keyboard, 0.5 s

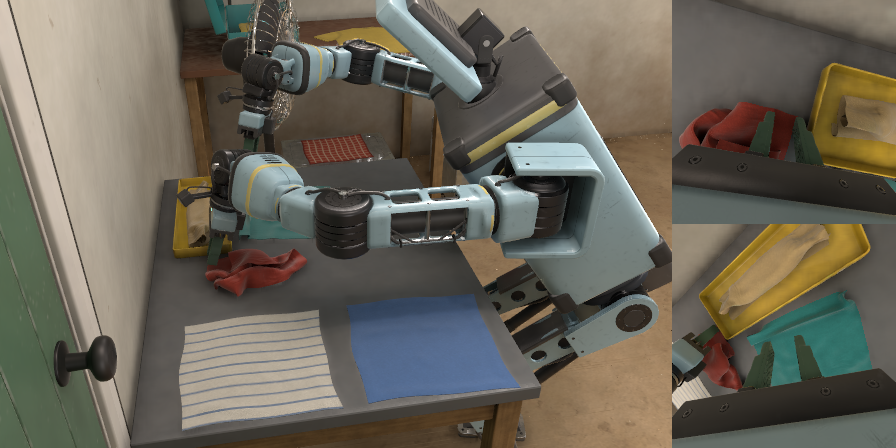R -215 664 1342, -21 95 -21, 13 24 96, 28. L -274 767 1118, -30 95 -7, -17 1 98, 26. Base. Camera 1554, -1 53 85, 100 2 0

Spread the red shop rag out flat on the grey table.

L> a1 f5
